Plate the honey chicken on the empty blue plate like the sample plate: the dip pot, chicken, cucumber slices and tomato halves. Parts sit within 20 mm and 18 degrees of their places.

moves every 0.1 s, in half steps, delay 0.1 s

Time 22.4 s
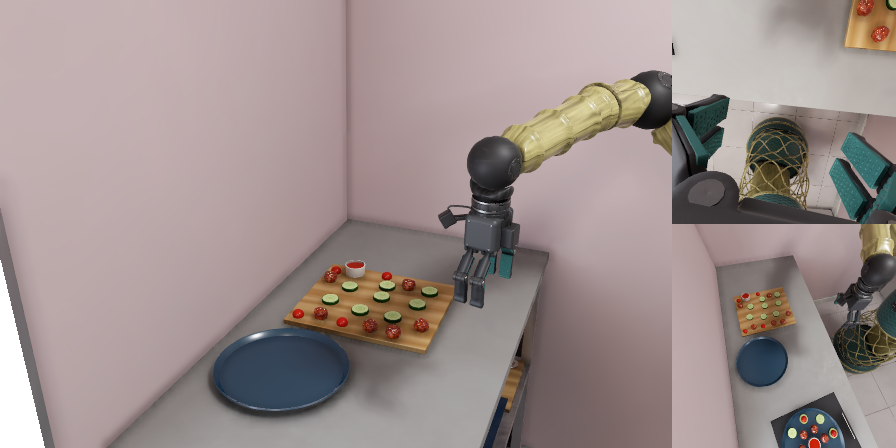C523 R561638515499600500556500583112e654576592

hold
R492492494500498502500
R478480485502494502500
R463466473502492504500
R451454465502490506500
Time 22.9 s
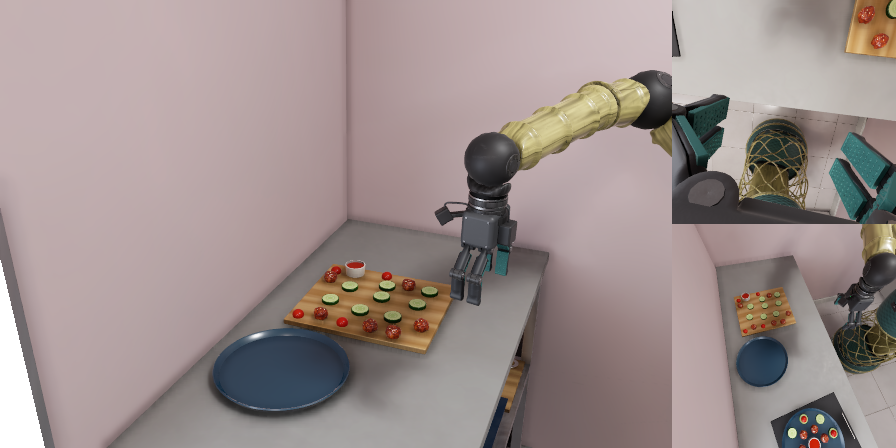C523 R557634512498600501552501585112e651575589

R443446460504488506500
R439442458504488506500
R435440454504490506500
R435440454504490508500
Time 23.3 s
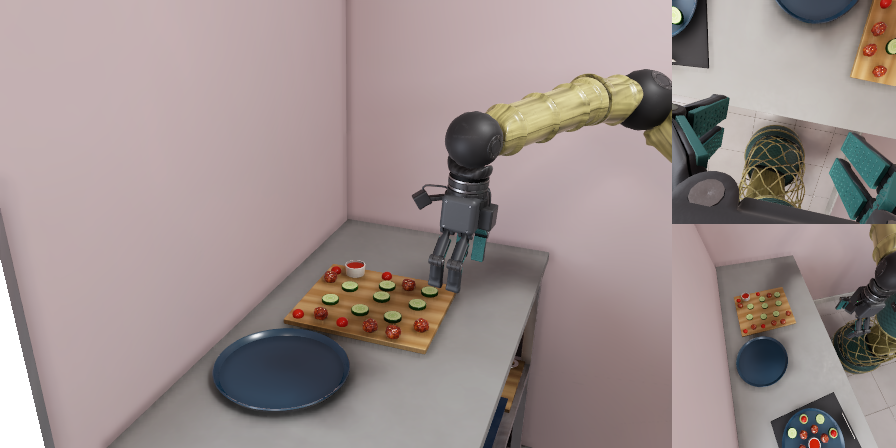C523 R546624505494600502546501589112e645573580

R435438454502488508500
R437438456502488508500
R435440456504490508500
R435440454504490508500
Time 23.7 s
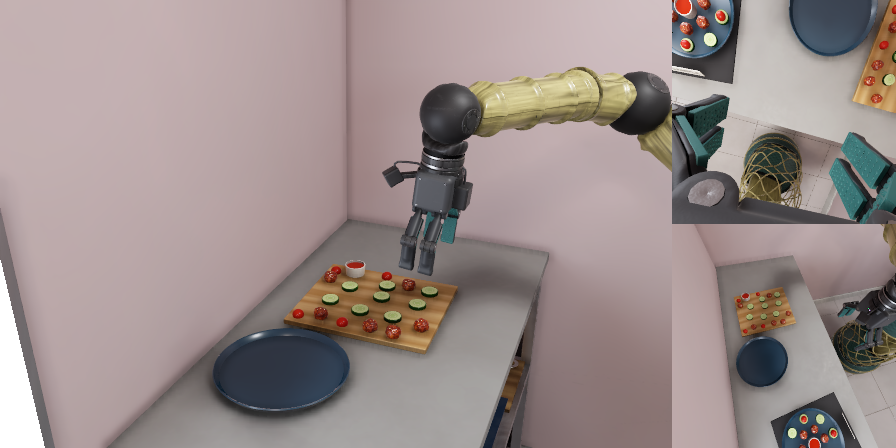C523 R532611495489599503538501592112e636571565

R439442454504490508500e468490419
R443448460504488506500e474494423
R453454467504488506500
R461462473502490508500
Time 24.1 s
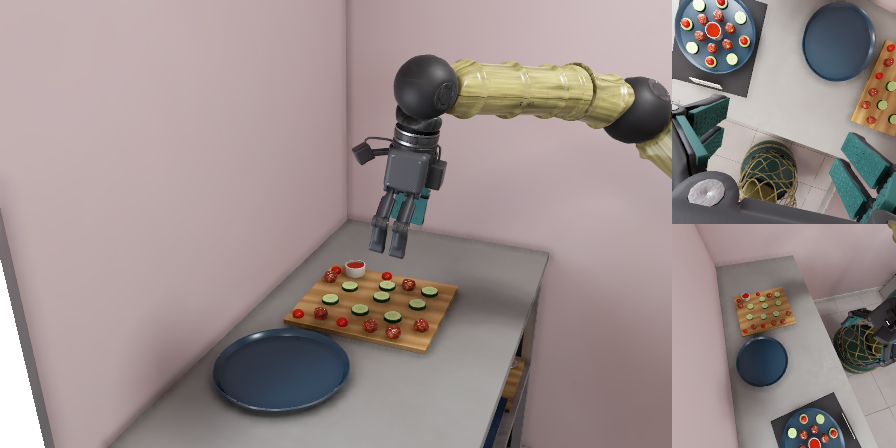C523 R520599486485599504531500595112e628569548

R471472481502490508500
R480480487502492506500
R488488492502494504500
R494494496
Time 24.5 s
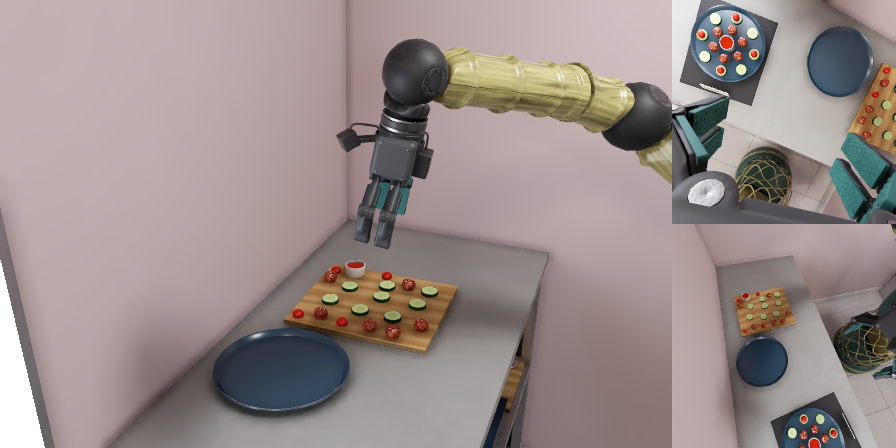C523 R514593482481598505524500597112e625570539

hold
hold
hold
B505500505
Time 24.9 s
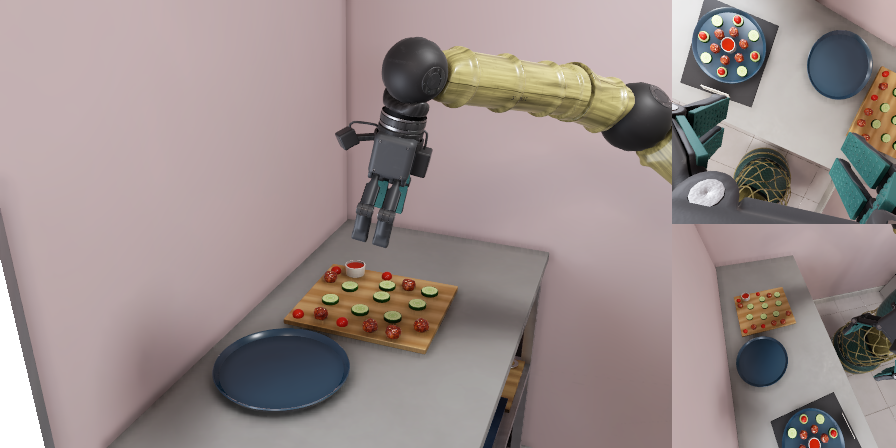C523 R514593482480598505524500597112e625570538

B517500518
R496502500 B532501535
R490508500 B545502549
R492506496 B552503557
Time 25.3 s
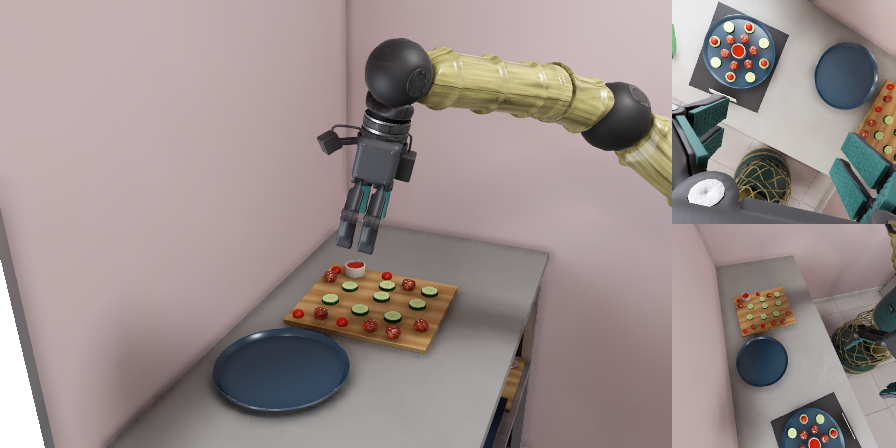C523 R505593473480598503516500599112e615569538

B553503558
B549502552
B539502541
R504498502 B524501526
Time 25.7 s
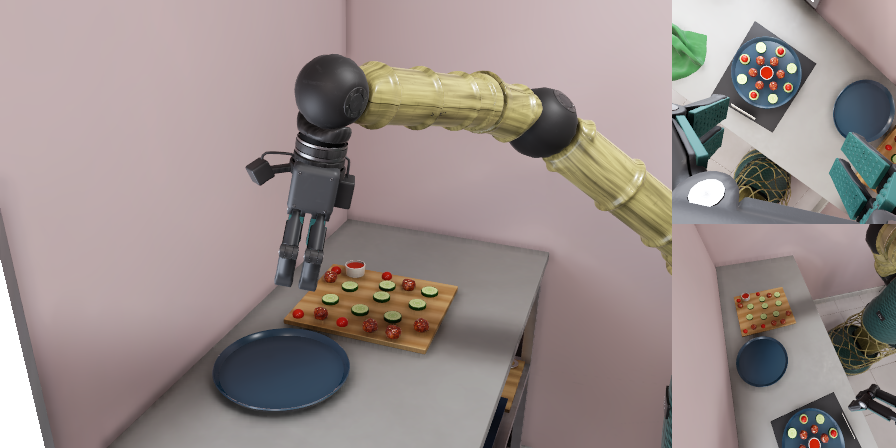C523 R485593450480598500501500600112e583570531

hold
R510492504
hold
hold
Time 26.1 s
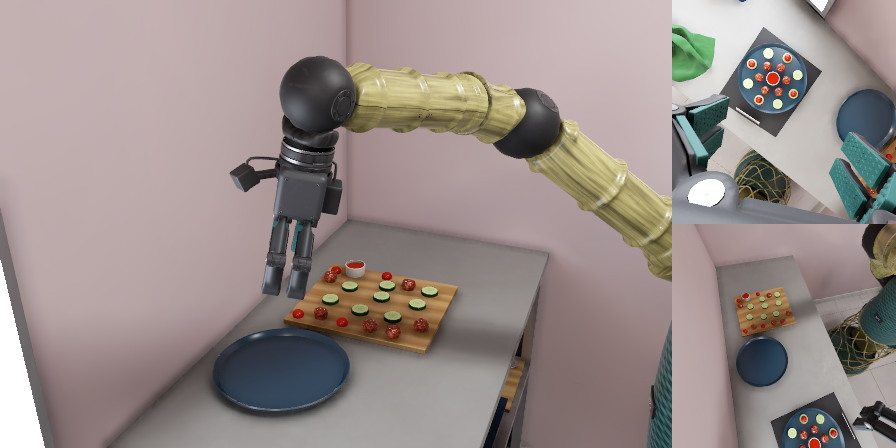C523 R483593446480598499498500600112e575569529

R496504498
hold
hold
hold
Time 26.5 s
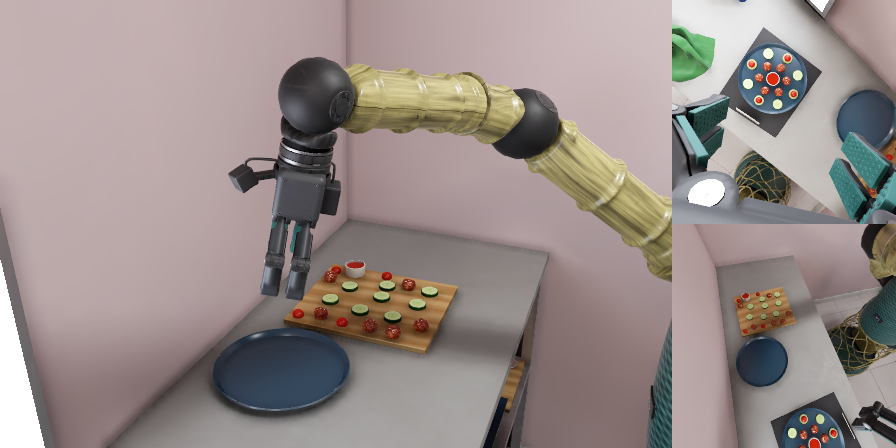C523 R482593446480598499498500600112e575570529

hold
hold
hold
R498500502500500502500
R492500504502502504500
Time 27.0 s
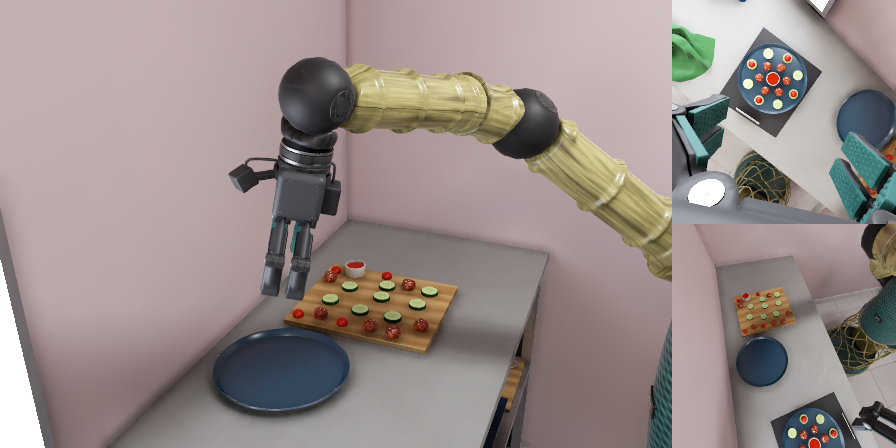C523 R482593446480598499498500600112e575570529

R486498506502504508500
R478496507502504514500
R472494511504504518500
R464492517503506522500
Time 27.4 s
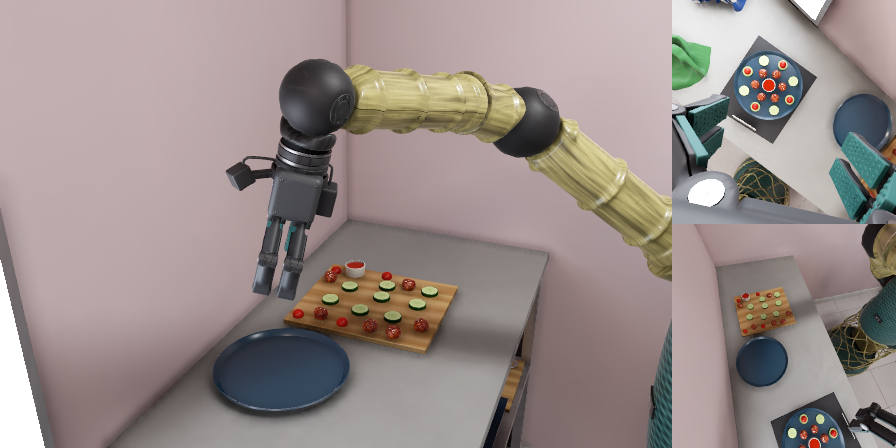C523 R479593447474597501500499600112e575569530

R459490519505506526500
R455486523505506530500
R451478525507504534500e510490516
R447474525507504538500
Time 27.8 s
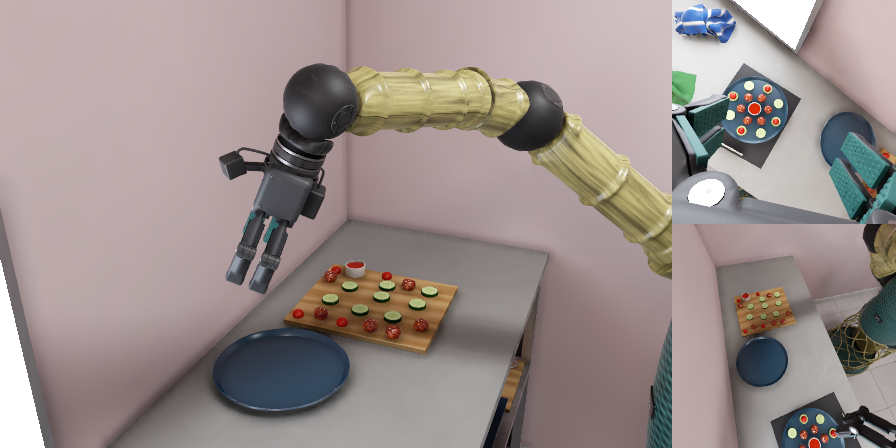C523 R469590452454589507505495600112e578566532

R443470524507502540500
R443460526507500544500
R445454525509496546500
R449448523511492546500
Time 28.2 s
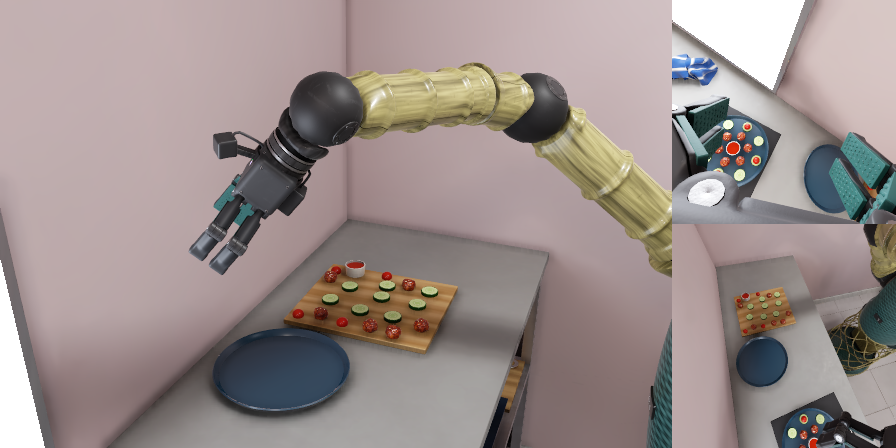C523 R457583457430571511508492599112e581563536

R454444517511488548500
R460442511513484548500
R468440505515480546500
R476442497517476544500
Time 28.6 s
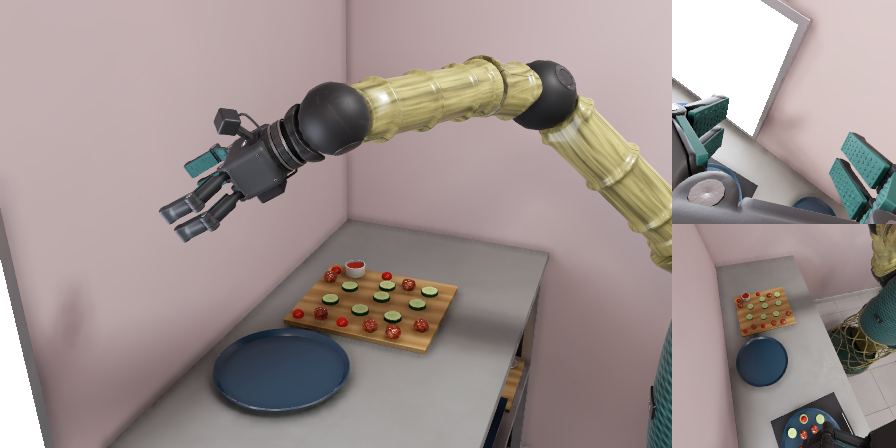C523 R448573460412546510504487599112e584559539

R486448490519470543500e525478529
R496456482521466541500e529476529
R509468476521462535500e529476529
R515486476523460529500e529480531
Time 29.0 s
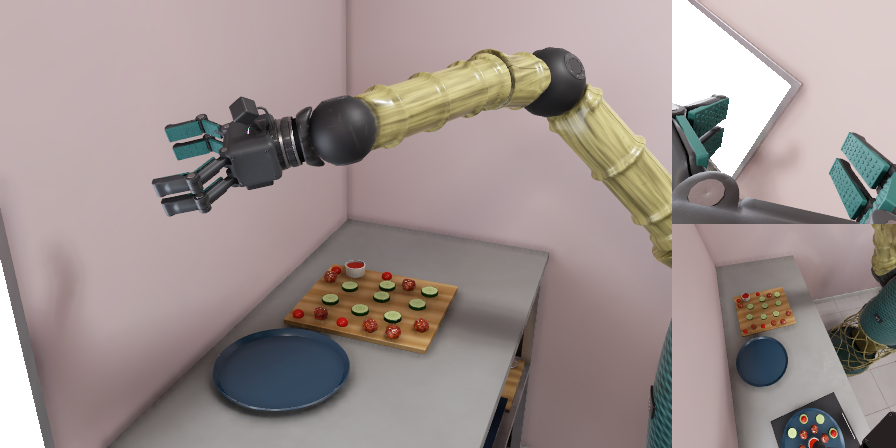C523 R445561458401514492488470595112e591554545

R520502483525458521500e529482533
R522522497526458513500e529484537
R518542518524462505500e527488541
R509562550520466497500e523494549
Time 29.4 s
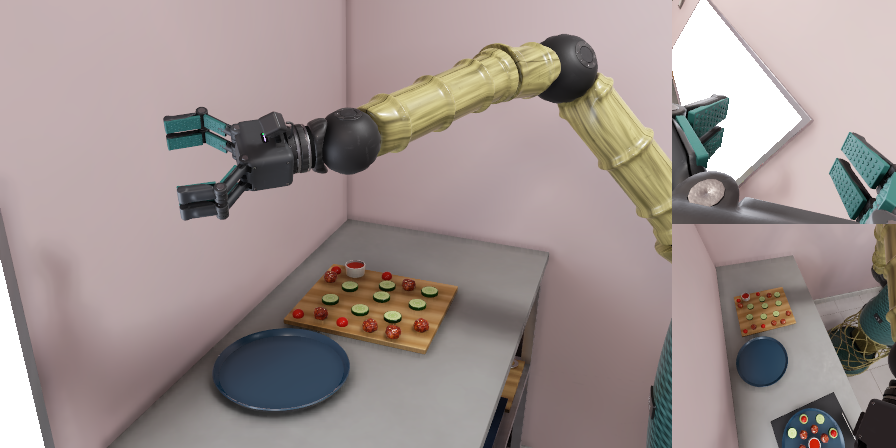C523 R449561455405504468470453583112e595551550

R498580588516472484500e521498555
R488596630511480472500e518504563
R481610666505490464500e516510564
R483622694501500456500e516514564
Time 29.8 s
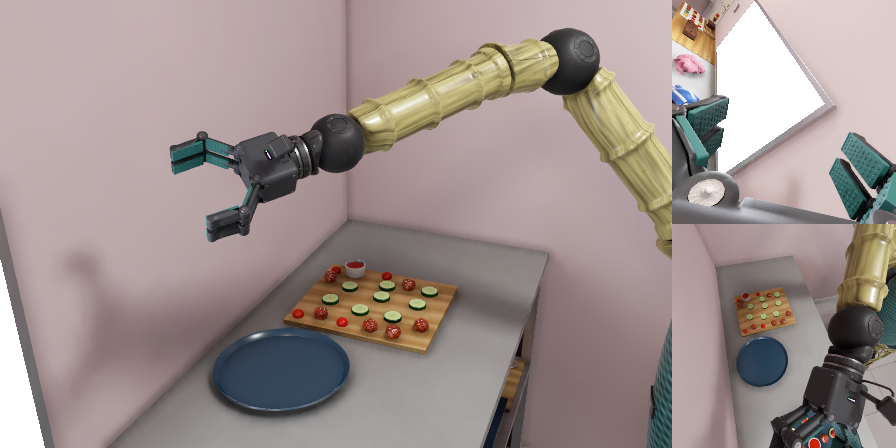C523 R448580477416520450447449568112e600552566

R490630710499508450500e514516564
R502632720499514446500e514518562
R518634725499520446500e514520558
R534636723502526444500e517520554
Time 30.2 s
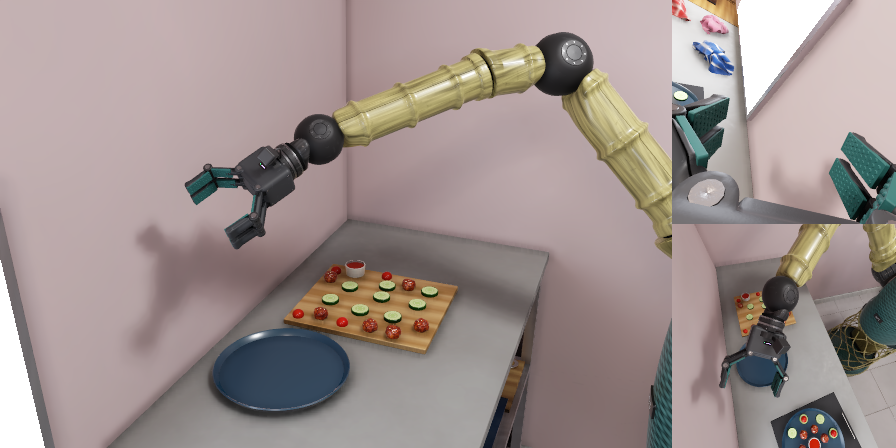C523 R446608522426549454437471572112e603557581

R550632719504530444500e517520550
R564626714503532446500e515518546
R576620704503534448500e515518544
R587612694505536448500e513518540
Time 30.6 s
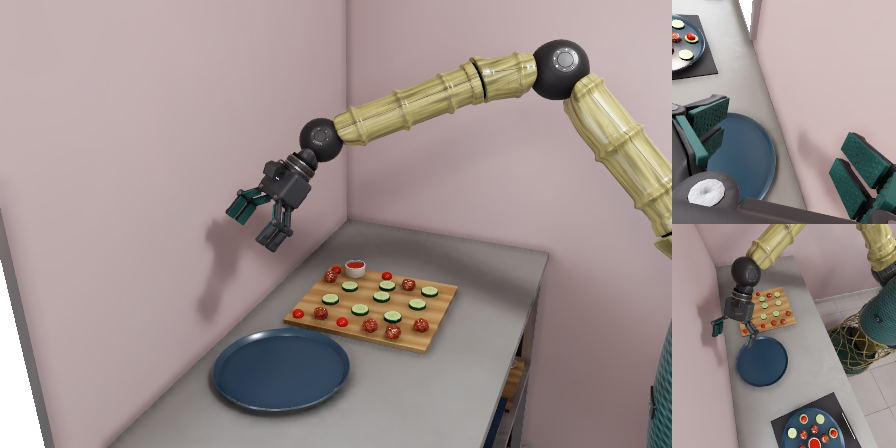C523 R456633563440573467445491583112e606561591

R595602683507536450500e513520536
R597590667507536454500e513518534
R598578651507536458500e511518530
R598566637509534460500e509516526
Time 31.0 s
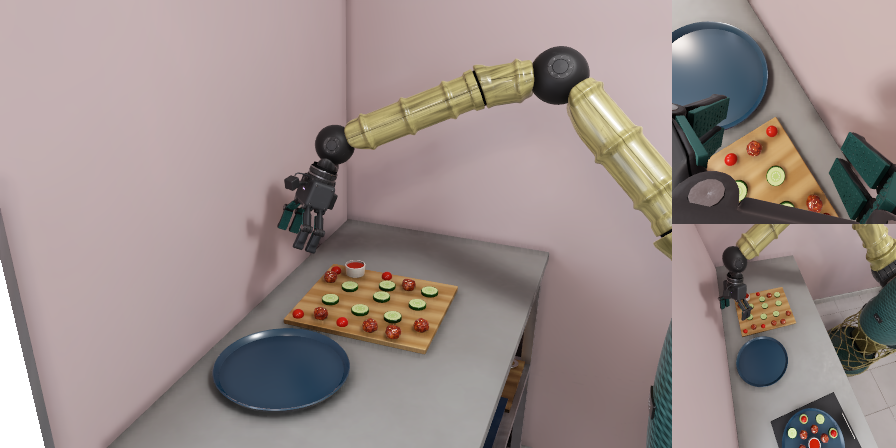C523 R475656603462591482468505595112e610565601

R593558621509530464500e507516522
R585548602509528468500e507512520
R578540586509524472500e506512516
R566530570507520478500e506510514
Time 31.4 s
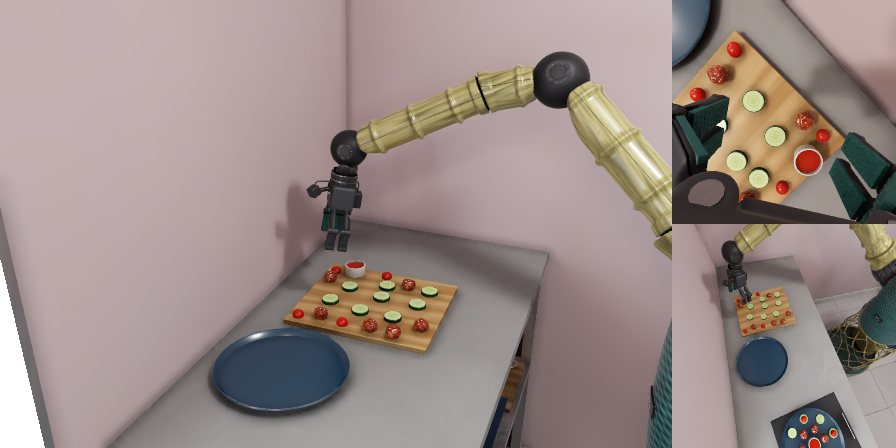C523 R498671633487599495495505600112e614570609

R555522554506516482500e504508510
R541514541506512486500e502504506
R525508525504508490500e500504502
R512504510
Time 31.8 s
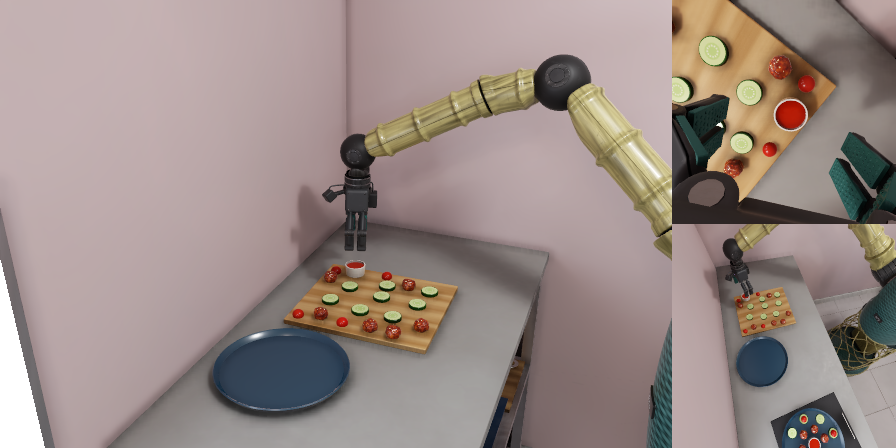C523 R508675644498600499506501600112e615571611

R504500502500502498500
hold
hold
hold
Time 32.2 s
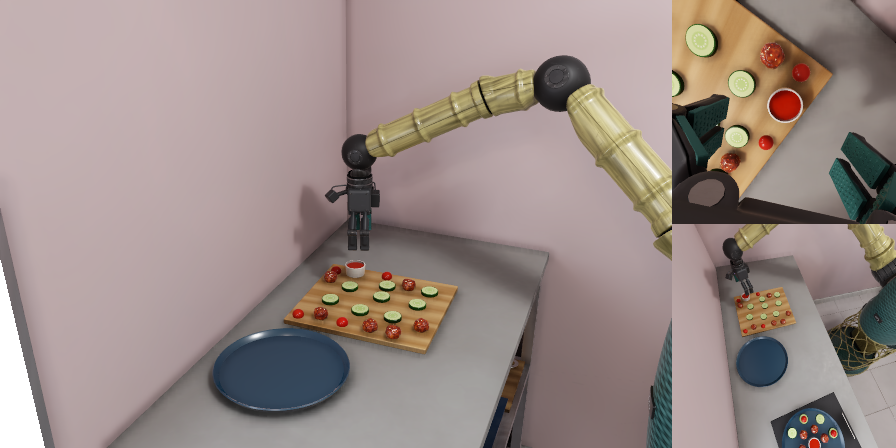C523 R510676646500600500508500600112e615571611

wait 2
R498498498
hold
R500498498
hold
R500498498
R500500498500500500460
R494516498500500500460
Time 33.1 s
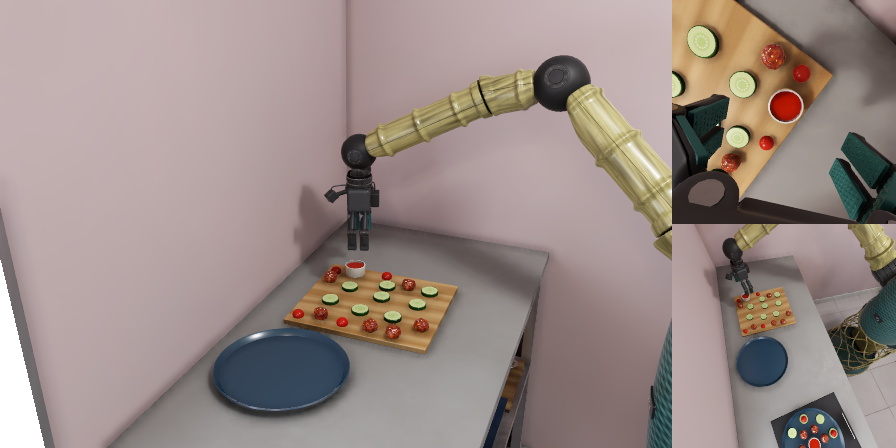C523 R510676646500600500508500600112e615571611

R486538500500500500460
R482556500500500500470
R486562500
R494554498
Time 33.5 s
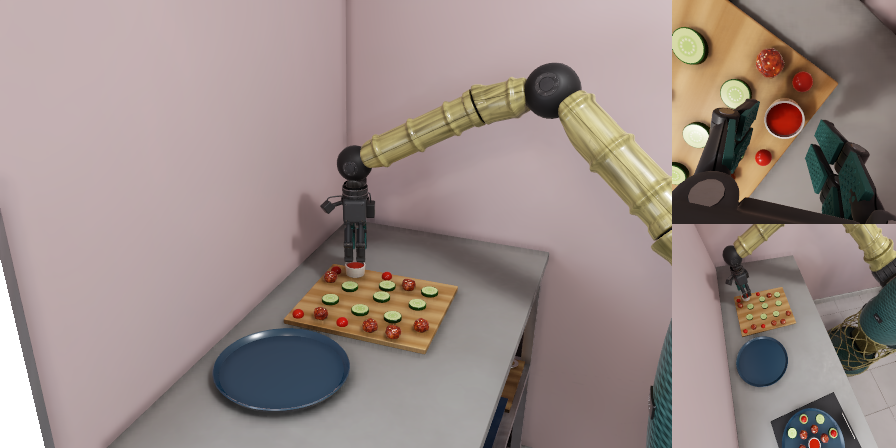C523 R507685646500600499508501600065e611575612

R500544498
R502534498
R500524500
R500512500
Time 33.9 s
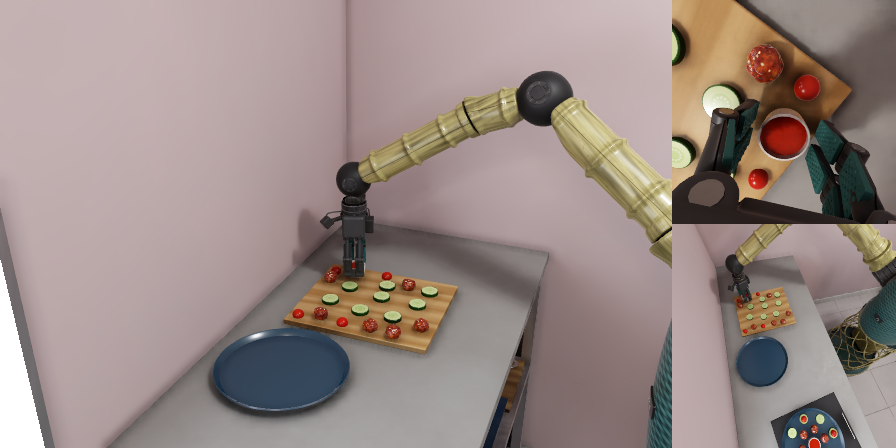C523 R506694646500600499508501600065e607580613

hold
hold
R500498498
R500500498502500500482
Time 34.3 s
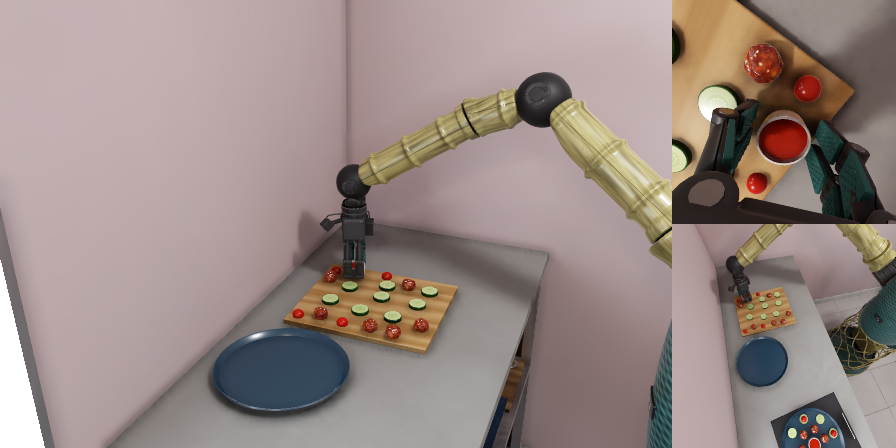C523 R506695646500600500508500600065e607580613

hold
R500498498500500500500
hold
hold
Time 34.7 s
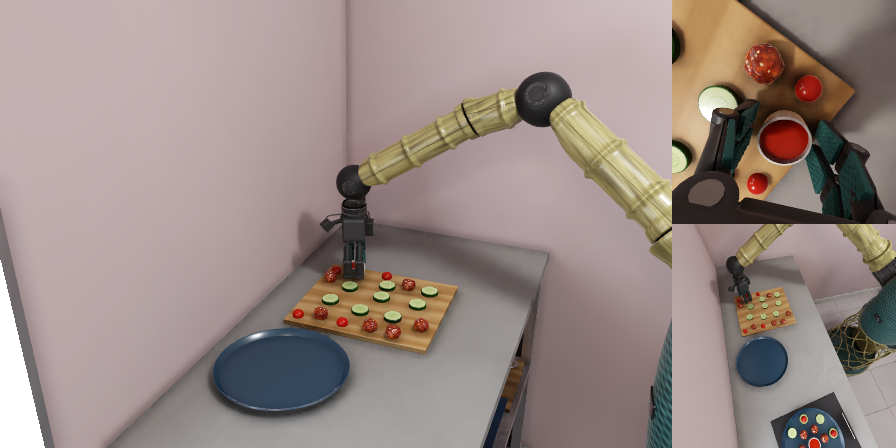C523 R506695646500600500508500600065e607580612

hold
hold
hold
R500498500
R500476500
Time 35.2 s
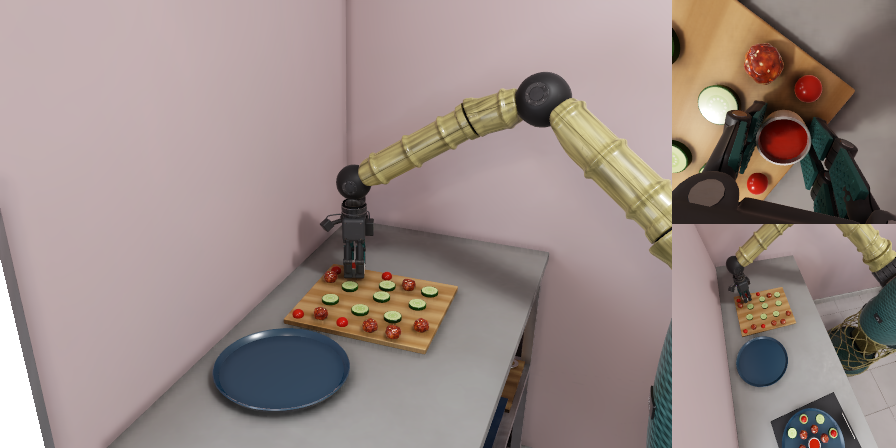C523 R506695646500600500508500600049e607580612

R500446498
R494442484e512476492
R487462466
R477482447
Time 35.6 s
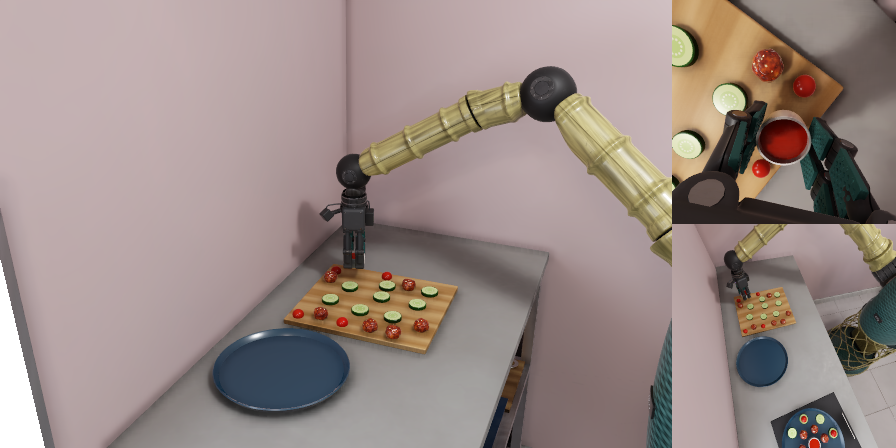C523 R506687644500600500508500600049e609577611

R470484429
R464482411
R461484399
R459490395
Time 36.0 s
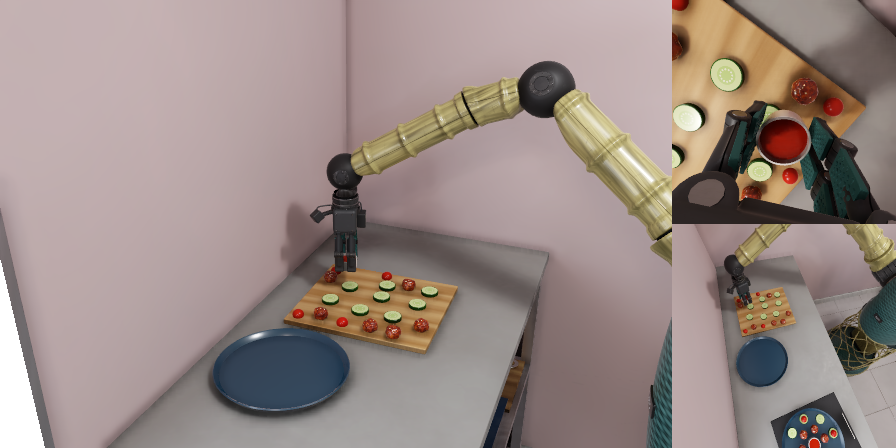C523 R500683630500600500508500600049e605572604

R457494395e467490451
R457494395e467494451
R459496395e463494447
R459498395e463496445
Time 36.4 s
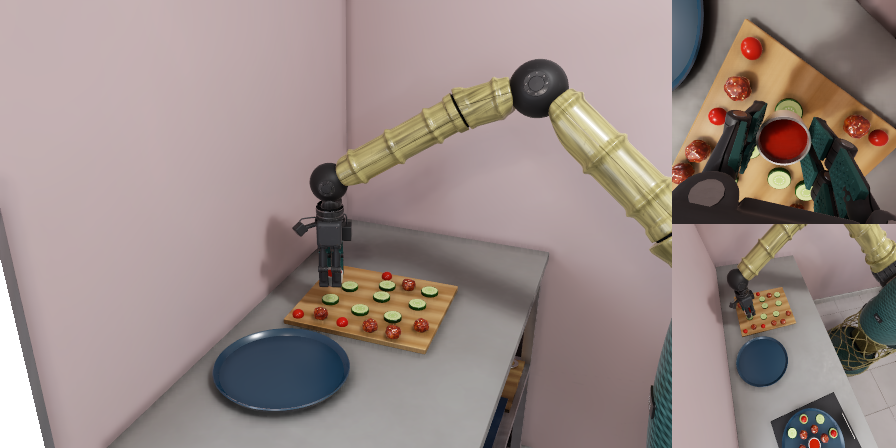C523 R491682608500600500508500600049e597570593

R459498395e463498445
R459500395e462502443
R457500395e462504441
R457504395e462508441
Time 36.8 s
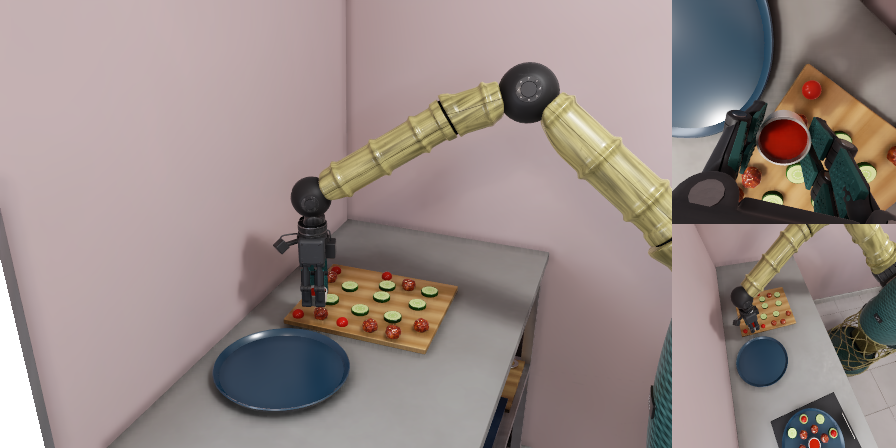C523 R481682582500600500508500600049e587570577

R457506395e462512441
R461510403e463514445
R464510411e467516449
R470510423e471516455
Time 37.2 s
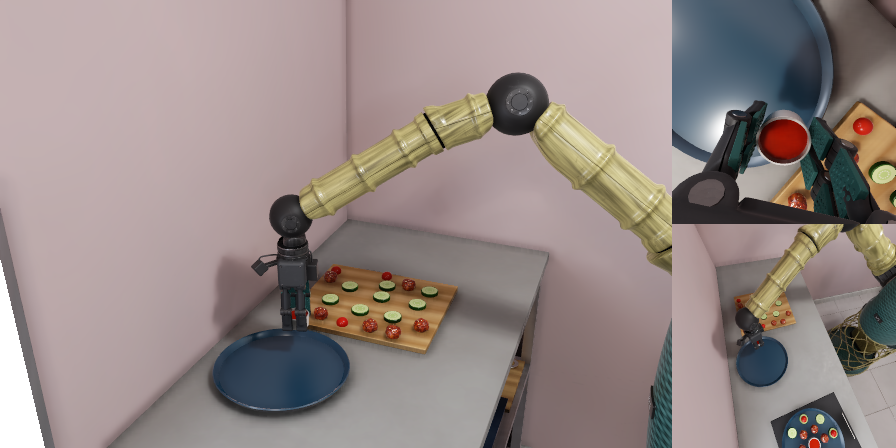C523 R473683563500600500508500600049e581572567

R476512435e475516463
R479512449
R485510464
R493506480
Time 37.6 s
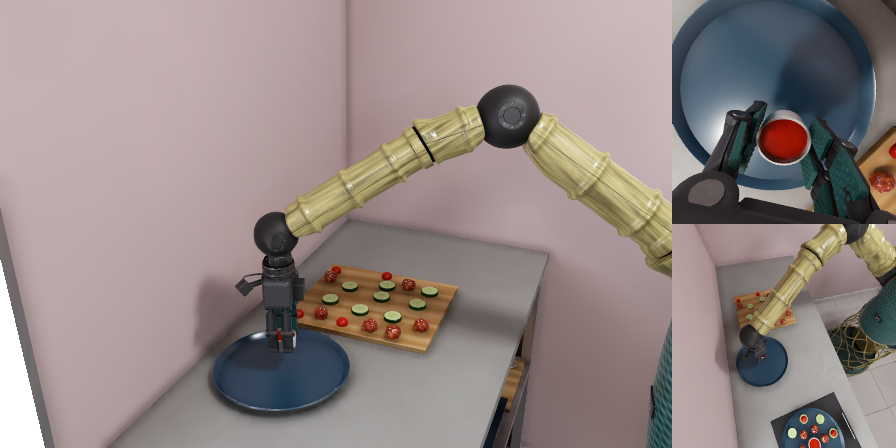C523 R468686548500600500508500600049e575575559

R498502492
hold
R500500500
hold
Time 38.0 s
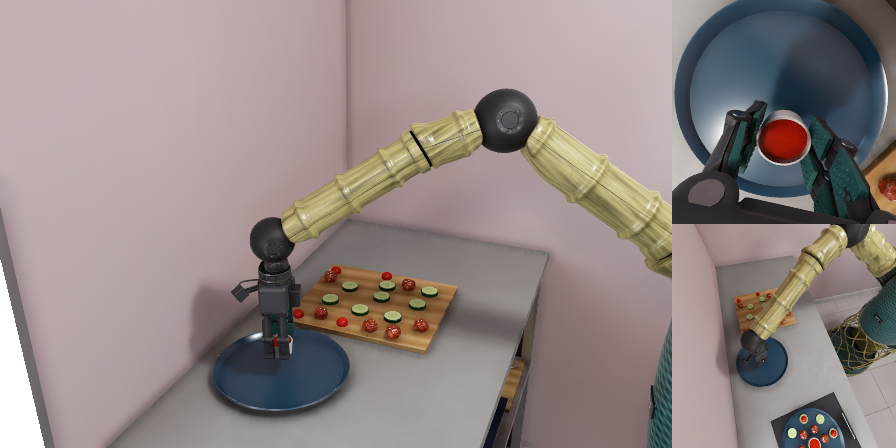C523 R467687546500600500508500600049e574576557

hold
hold
R502500502
hold
hold
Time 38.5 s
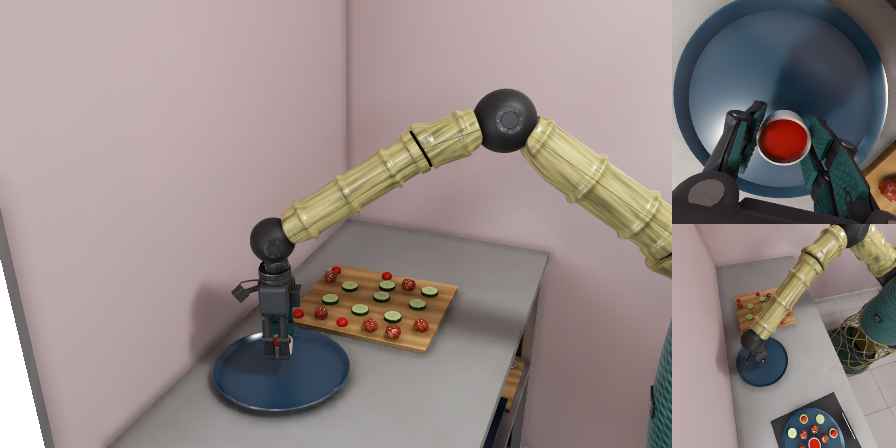C523 R467687546500600500508500600049e574576557

hold
R502514496
R502532492
R502540492
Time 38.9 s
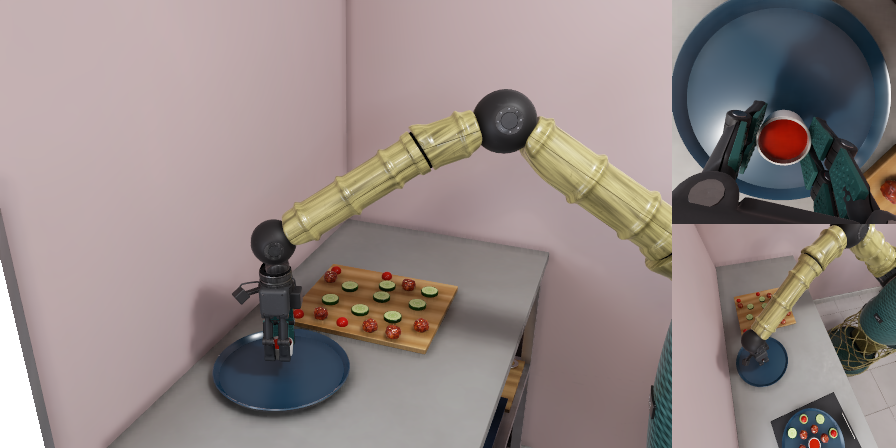C523 R467689546500600500508500600049e574576557

R500536496
R500524500
R500514500
R500506498
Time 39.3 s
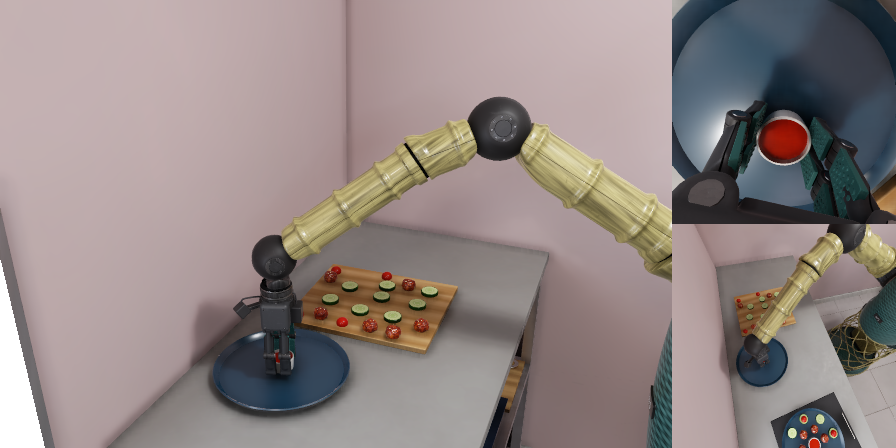C523 R467696545500600500508500600049e572580557

hold
hold
hold
R500498500502500500508
hold
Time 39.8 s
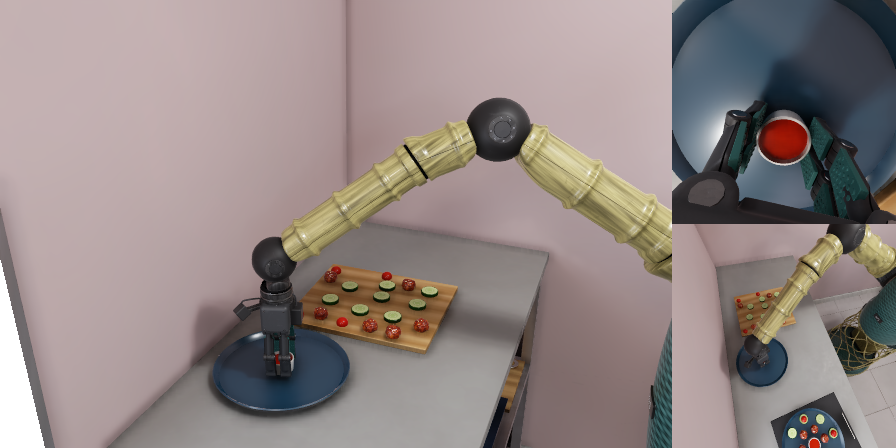C523 R467697545500600500508500600049e571580556

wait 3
R500500500
hold
hold
R500468500
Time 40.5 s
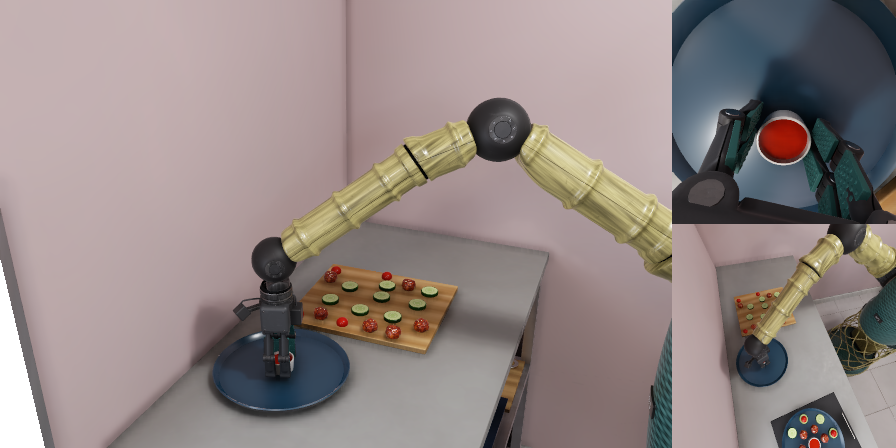C523 R467697545500600500508500600057e571580556

R506442502
R532444513
R559468528
R577482538e555448542
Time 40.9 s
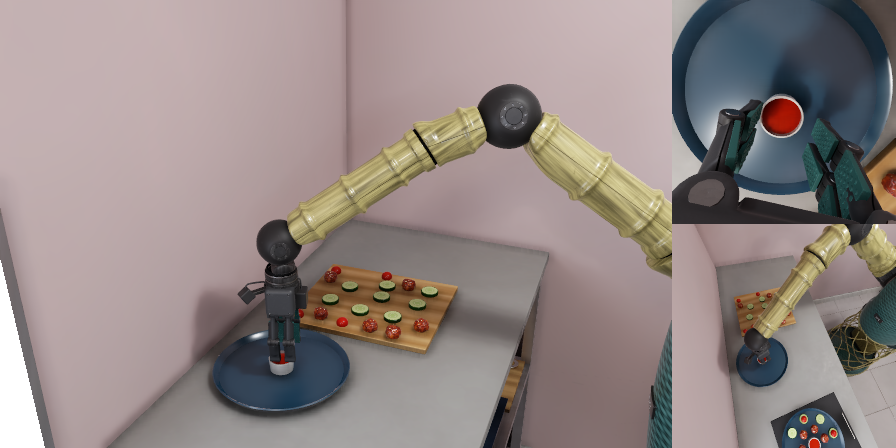C523 R472687547500600501508499600057e575574557

R585486542e559448546
R587490542e561450540
R587494540e559454536
R589496542e559458534
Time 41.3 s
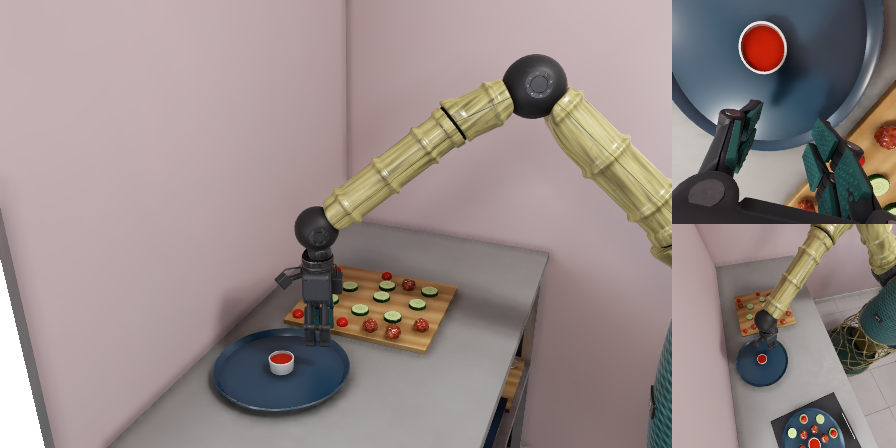C523 R489685556499600501508500600057e588562565

R587496542e559460532
R587500542e559464532
R587502540e557468532
R589506542e557472532
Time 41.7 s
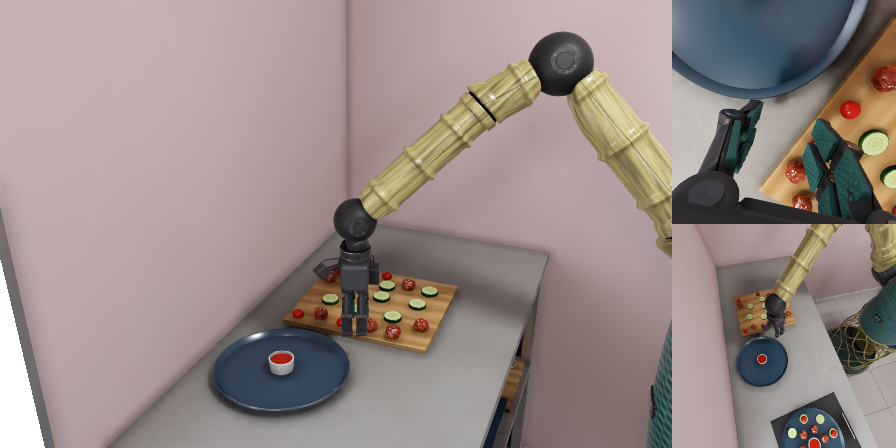C523 R508685565499600500508500600057e601554572

R585508540e555476528
R569510532e541482521
R547510521e526490515
R524508513e512496506
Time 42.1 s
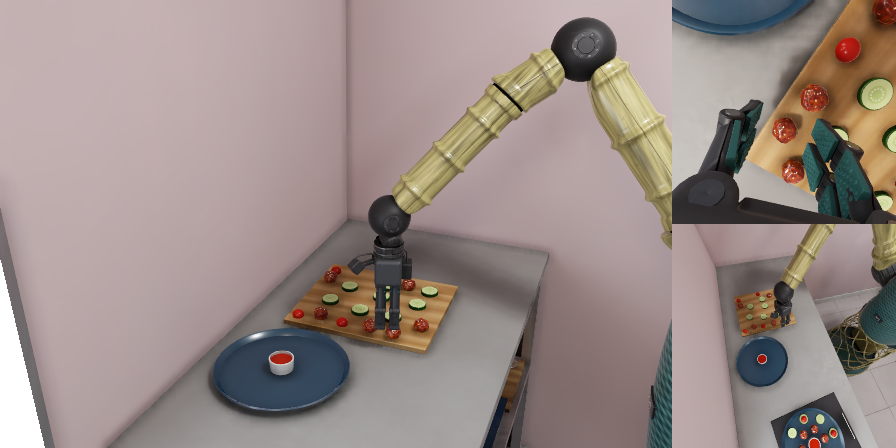C523 R525687573499600500508500600057e614548579

Re502500502
hold
hold
R500500498498500500500
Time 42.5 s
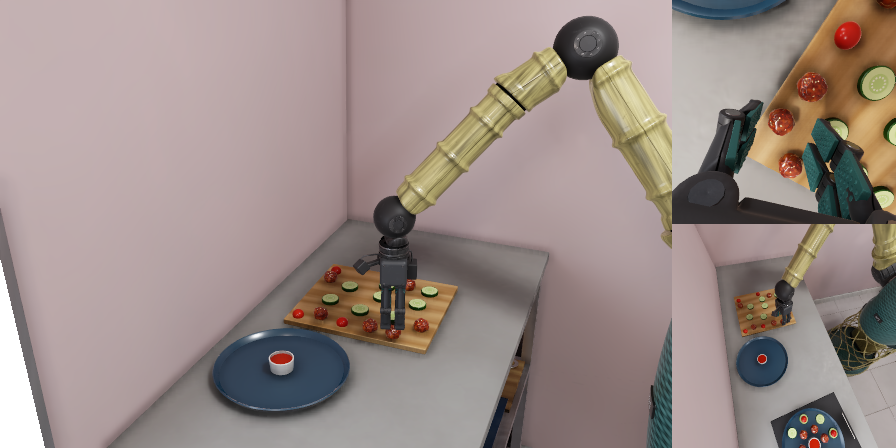C523 R526687574500600501508499600057e614548579

hold
R500506498500500500487
R500518496
R502528496
